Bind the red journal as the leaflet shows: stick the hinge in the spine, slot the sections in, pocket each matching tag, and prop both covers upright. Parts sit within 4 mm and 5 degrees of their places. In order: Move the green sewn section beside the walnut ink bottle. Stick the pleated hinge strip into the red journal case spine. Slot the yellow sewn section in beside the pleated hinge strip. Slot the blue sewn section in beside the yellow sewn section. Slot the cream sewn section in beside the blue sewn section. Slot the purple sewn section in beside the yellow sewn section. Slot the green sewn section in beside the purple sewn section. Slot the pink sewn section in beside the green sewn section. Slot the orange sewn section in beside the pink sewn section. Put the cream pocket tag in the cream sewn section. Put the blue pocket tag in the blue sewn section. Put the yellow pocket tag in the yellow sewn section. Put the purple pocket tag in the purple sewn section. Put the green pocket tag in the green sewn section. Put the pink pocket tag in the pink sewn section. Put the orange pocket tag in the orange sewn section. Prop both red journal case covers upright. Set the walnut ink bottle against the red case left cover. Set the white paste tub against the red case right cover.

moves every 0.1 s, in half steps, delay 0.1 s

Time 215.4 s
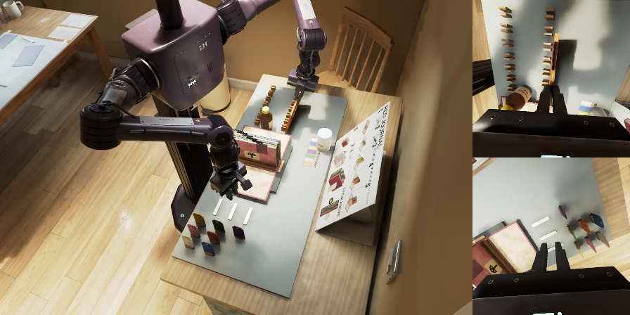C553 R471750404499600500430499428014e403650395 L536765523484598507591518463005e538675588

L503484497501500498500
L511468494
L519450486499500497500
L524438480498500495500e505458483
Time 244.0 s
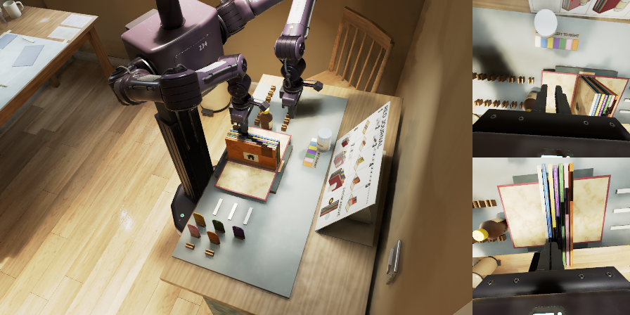C553 R482753475500600499463499407004e449648419 L527750487500600500462500407014e546652553

R498502499
R498496499
R496478500e490484498
R492462494501500498506e478474495
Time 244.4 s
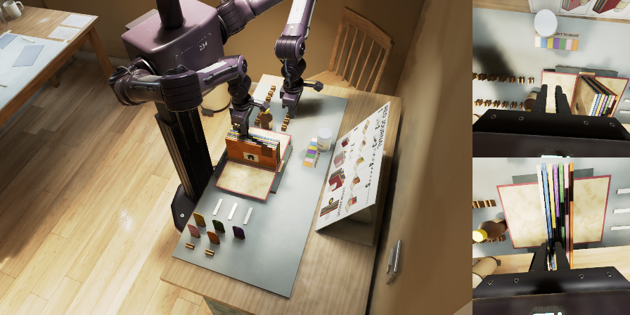C553 R482753475499600499463499407014e449649419 L527750487500600500462500407014e546652553

R479456469
R462456438
R449462412
R439472400
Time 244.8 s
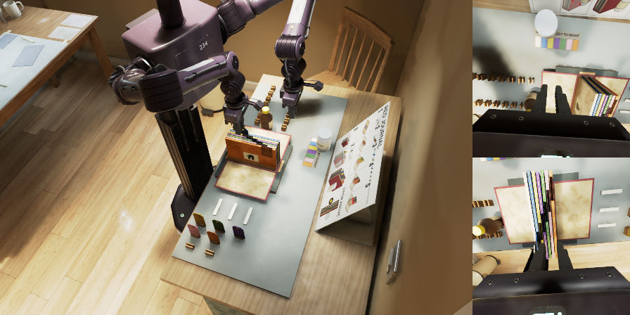C553 R477743465501600500463500407020e439643413 L527750488500600500462500407014e546652553

R436482396e381496447
R438490397e382502460
R438496397
R437504399
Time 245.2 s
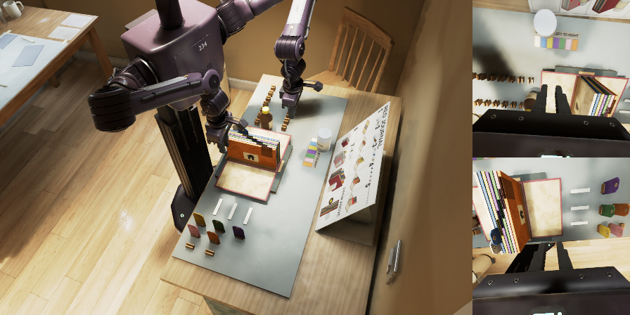C553 R463740442501600500463500407020e412642401 L527750487500600500462500407014e546652553

R441520405
R446536409499500502500
R450554415e434544491
R453570421e449544493
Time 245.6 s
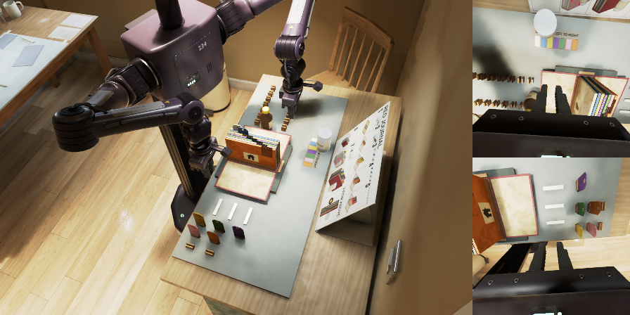C553 R451746421500600501463501407020e388650396 L527750487500600500462500407014e546652553

R457580427e456564490
R459584432e454576491
R465572444e467564496
R475550461e477546499
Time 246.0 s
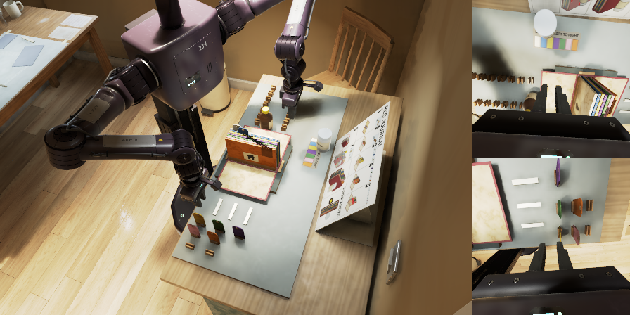C553 R442764405500600501463501407020e376664394 L527750487500600500462500407014e546652553

R488524482
R497508497
hold
hold
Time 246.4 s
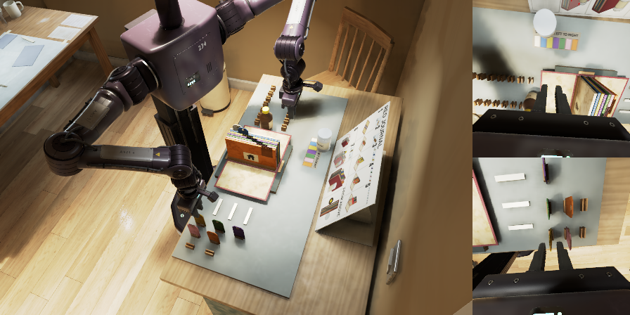C553 R439769401500600500463500407020e372670394 L527750487500600500462500407014e546652553

hold
hold
R499496502
R500496504
hold
